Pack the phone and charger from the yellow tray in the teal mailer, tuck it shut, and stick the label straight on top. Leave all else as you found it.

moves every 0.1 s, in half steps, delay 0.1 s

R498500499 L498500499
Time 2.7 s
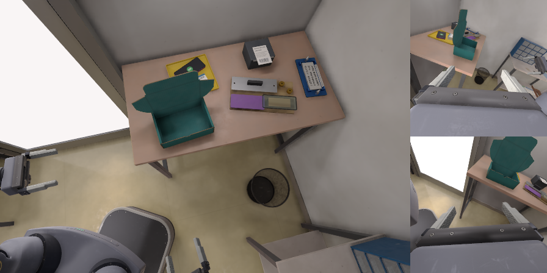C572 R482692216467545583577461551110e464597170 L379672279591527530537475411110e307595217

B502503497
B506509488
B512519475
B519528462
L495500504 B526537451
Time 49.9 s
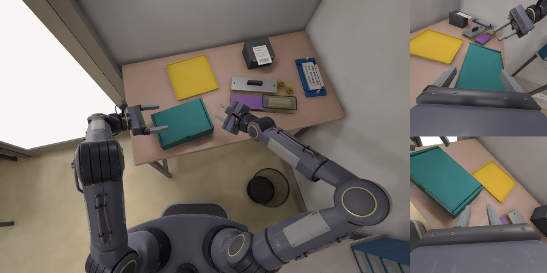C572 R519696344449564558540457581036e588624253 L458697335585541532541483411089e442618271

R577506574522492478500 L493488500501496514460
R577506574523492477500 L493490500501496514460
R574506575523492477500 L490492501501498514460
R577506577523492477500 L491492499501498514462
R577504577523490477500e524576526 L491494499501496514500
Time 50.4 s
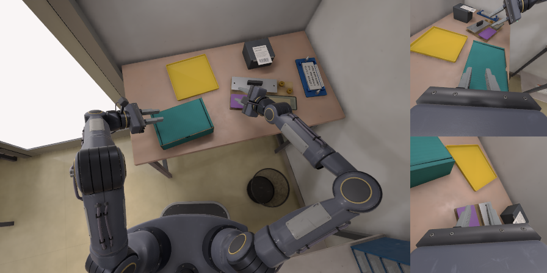C572 R537698363457561566524437574036e594635257 L456694335579551534545489412024e445614267

R576504576523490477500e519580527 L491492499501496514500e523492486
R576506576523492477500e510580530 L488492500500496516500
R576504576523492477500 L488492500500496516500
R570504570523492477500 L491492499501496514500
R563502566525492478500 L491494499501498514500
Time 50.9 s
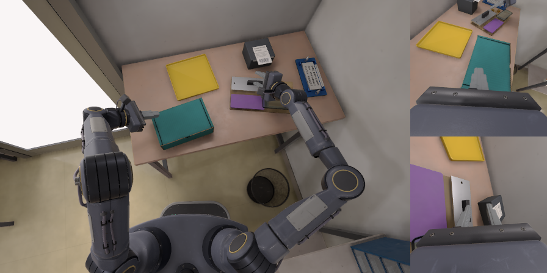C572 R560700386463554576500419558036e597659266 L453693336569563537550496414000e451610261

R551502551520494482500 L492494498500498512500
R531500530
R513498513 L497496498
R501496503
hold
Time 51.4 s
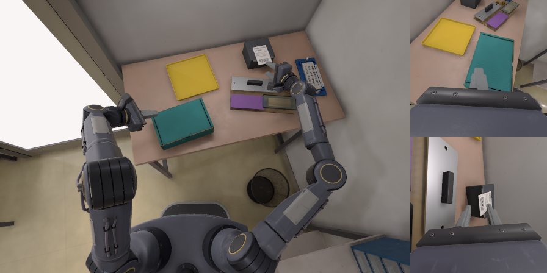C572 R570701396465549580490413549036e595668271 L452692336564567538551500414000e452609260

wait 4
R497496498 L497500498
hold
hold
hold
R500512523499500497500
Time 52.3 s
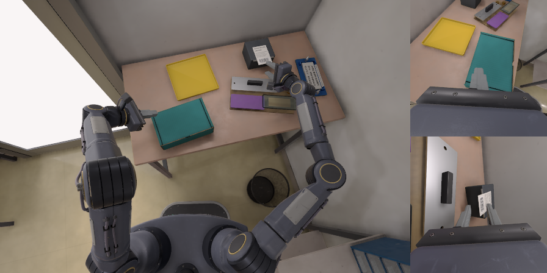C572 R570701396466549580490413549036e594667271 L452692336564567538551500414000e452609260

R500522547500502496500
R494522552
R495508544
R495496532
R493490524
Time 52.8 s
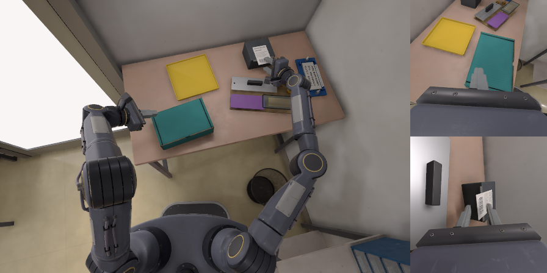C572 R570705406467550580489414549036e583673281 L452692336564567538551499414000e452609260

R494492510
hold
R499496497
R499496497501500498464
hold
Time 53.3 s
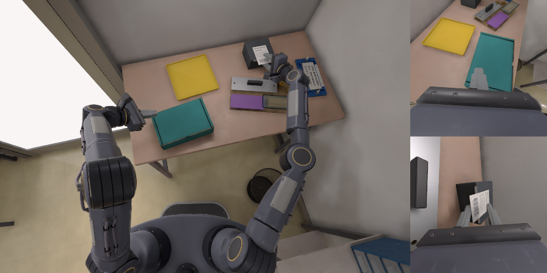C572 R569704410467550580489413549036e577673285 L452692336564567538551500414000e452609260

R498498496500500500500
hold
hold
hold
hold
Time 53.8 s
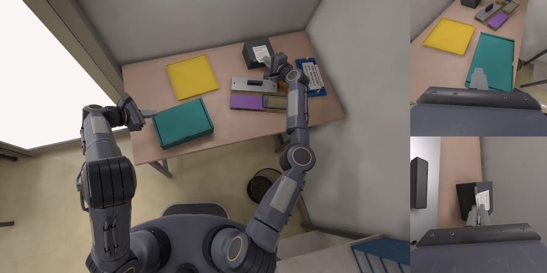C572 R569704410467550580489413549001e577673285 L452692336564567538551500414000e452609260

hold
hold
hold
R498480499
R498458499
R498432496
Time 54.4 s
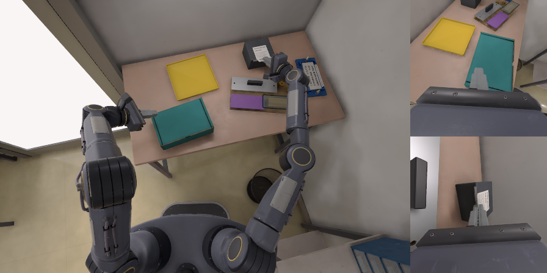C572 R569702410467550580489413549000e576671285 L452692336564567538551499414000e452609260

R496424491
R490422482
R478432470e536460471
R459458456500498500500e551464458
R440482445e554464453
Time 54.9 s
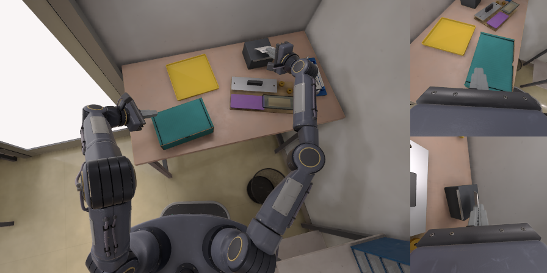C572 R567685407467550580488414549000e580662282 L452692336564567538551499414000e452609260

R427498435500496500500
R415502428
R412506426500496500500
R411506423500494500500
R411506423500494500500
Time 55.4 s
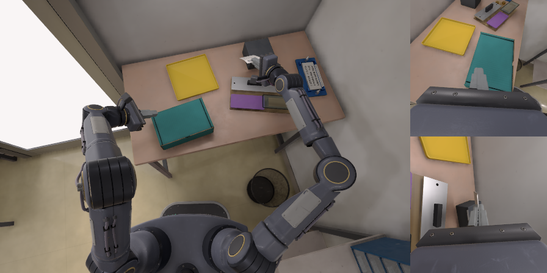C572 R548684391466550580487413548000e591648269 L452692336564567538551499414000e452610260

R412506426
R412506426500496500500
R413506427500494500500
R415508428497494501500
R420506431
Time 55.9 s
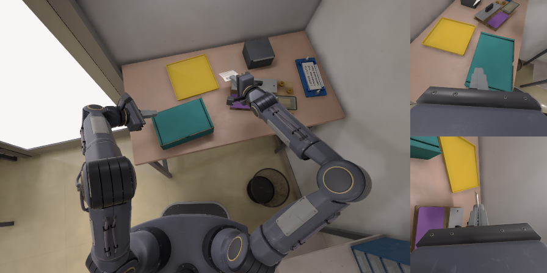C572 R523686369462549578485413547000e573618261 L452692336564567538551499414000e452610260

R421504429498498499500
R419504428500496500500
R416506426
R416506426501496498500
R416506426
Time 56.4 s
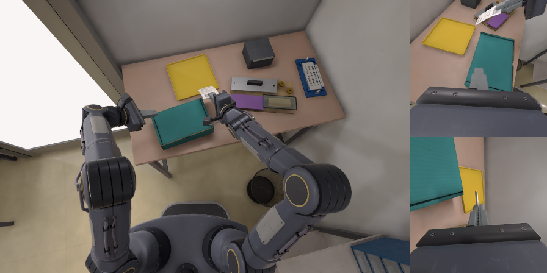C572 R504688352459549577485413547000e551604256 L452692336564567538551499414000e452610260

R418506427498496499500
R417506429
R424506433500496500500
R439504447
R462500466500498500500
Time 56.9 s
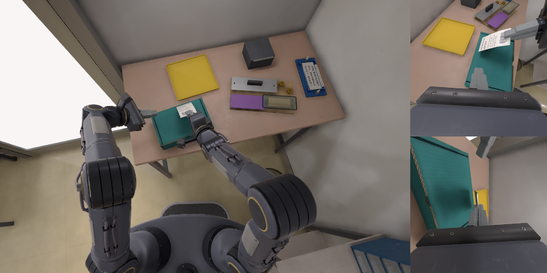C572 R480690332457550575482413547000e530598247 L452692336564567538551499414000e452610260

R479500480
hold
hold
hold
hold
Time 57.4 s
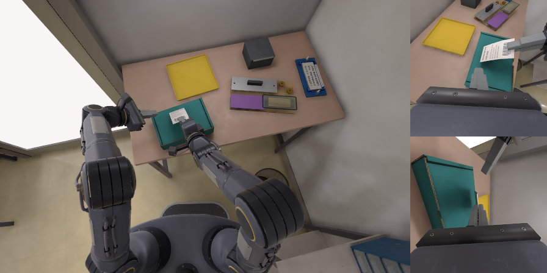C572 R477690329456550575482414547000e528597246 L452692336564567538551499414000e452610260

hold
hold
R501500498
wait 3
R504512500 L516506505
R506526501e487512522 L532512512
R507532497 L541516518
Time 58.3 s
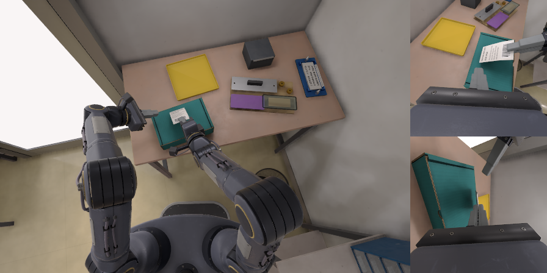C572 R477692329457550575482414547000e528598247 L454693337564567538551499414000e453610260

R506532490 L541516518
R505530487 L538516514502498501500
R505532487 L540516515e528518508
R504534489 L539516516
R503532490 L539516516
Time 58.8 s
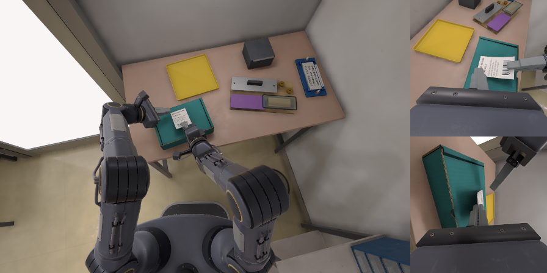C572 R479701327456550575482414547000e524601253 L464698342563567539552500415000e458614262

R501518494 L540524515500500500500
L537532513
L524532507
L508522502
L503512499
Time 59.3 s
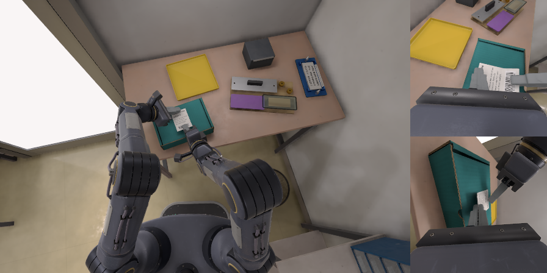C572 R479704327456550575482413547000e522604256 L473705346563567539552500415000e463619265

hold
hold
L498508496
R499498497500500500513
L500506493
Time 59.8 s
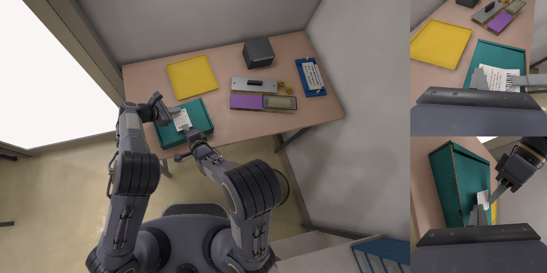C572 R479705327457550575482413547000e522604256 L473705346564566539552500415000e462619266

R499496497 L502506489e511504497
R499494497 L505506480
R501496494498500499500 L508506472
R501494494 L509506470
R501492494497500501500 L509506470
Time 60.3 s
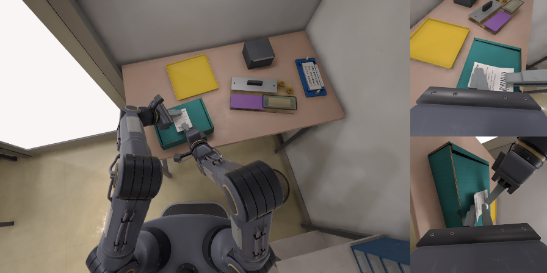C572 R479703326457550575482414547013e523603255 L475705341564566539552500415000e464617263

R510484480496498500500 L510506471
R521472466495494497540 L509506470
R542460469495492497540 L512506465e512492484
R559454484494494499540 L513506463e515494483
R569448495494494499537 L513508463
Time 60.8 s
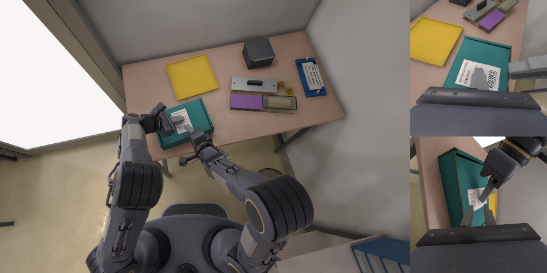C572 R487695321454554571478416550037e538597246 L478705333564566539552500415000e466614258

R566448495495492497500 L511506467
R558456497497494498500 L509506470
R544468496497496498500 L507506476
R530476497498496499500 L505504480
R529476499498496499500 L504504481
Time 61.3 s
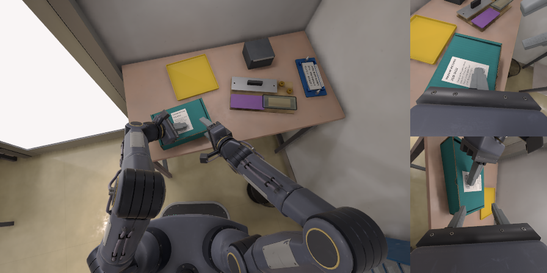C572 R500686320452557566475418552060e557596235 L480705328564566539552500415000e467612255

R523482497 L504504486
R513490498 L501504491
hold
L497504498
hold
